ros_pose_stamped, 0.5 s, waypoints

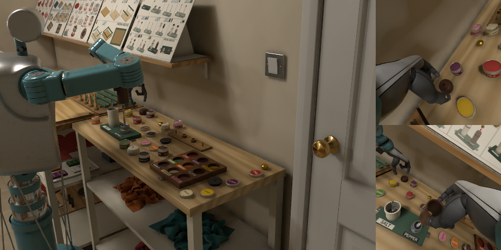R 468 -19 239, 0 24 -97, 100 -1 0, 31, tips 15 15 124, 15 77 125, 6 45 63. L 664 241 85, -6 -14 -99, -90 43 0, 35, tips 14 -13 124, 15 -81 126, 6 -44 74. Base. Camera -211 -1596 656, 51 79 -34, 83 -55 -4
right_pose: {position: {x: 0.4682, y: -0.0193, z: 0.2389}, orientation: {x: -0.705, y: -0.699, z: -0.086, w: 0.084}}
right_gripper: {position: 0.0305}
right_thumb: {thumb_x: 0.0154, thumb_y: 0.0153, thumb_z: 0.1240}
right_index: {index_x: 0.0148, index_y: 0.0767, index_z: 0.1253}
right_middle: {middle_x: 0.0062, middle_y: 0.0449, middle_z: 0.0628}
left_pose: {position: {x: 0.6638, y: 0.2408, z: 0.0850}, orientation: {x: 0.531, y: -0.844, z: 0.040, w: 0.064}}
left_gripper: {position: 0.0348}
left_thumb: {thumb_x: 0.0145, thumb_y: -0.0127, thumb_z: 0.1244}
left_index: {index_x: 0.0148, index_y: -0.0811, index_z: 0.1257}
left_middle: {middle_x: 0.0065, middle_y: -0.0439, middle_z: 0.0738}
base: {forward: 0.0000, left: 0.0000, turn_left: 0.000}

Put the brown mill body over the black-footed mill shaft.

right_pose: {position: {x: 0.4659, y: -0.0137, z: 0.1582}, orientation: {x: -0.705, y: -0.699, z: -0.087, w: 0.086}}
right_gripper: {position: 0.0154}
right_thumb: {thumb_x: 0.0161, thumb_y: 0.0237, thumb_z: 0.1231}
right_index: {index_x: 0.0162, index_y: 0.0687, index_z: 0.1243}
right_middle: {middle_x: 0.0062, middle_y: 0.0442, middle_z: 0.0636}
left_pose: {position: {x: 0.6637, y: 0.2405, z: 0.0849}, orientation: {x: 0.531, y: -0.844, z: 0.040, w: 0.064}}
left_thumb: {thumb_x: 0.0146, thumb_y: -0.0128, thumb_z: 0.1245}
left_index: {index_x: 0.0148, index_y: -0.0813, index_z: 0.1257}
left_middle: {middle_x: 0.0065, middle_y: -0.0437, middle_z: 0.0734}
